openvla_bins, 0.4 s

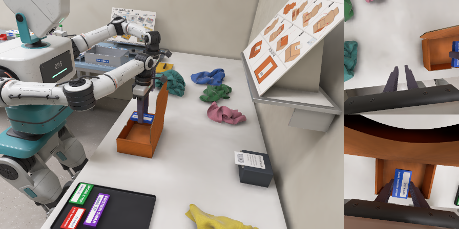R -133 10 1054, -8 85 52, -21 49 -84, 54. L -108 -143 1232, -6 84 54, -16 52 -84, 22. Base. Camera 695, 8 -85 -53

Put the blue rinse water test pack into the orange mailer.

130 165 179 129 122 126 104 128 128 128 128 128 128 44 128 128 128
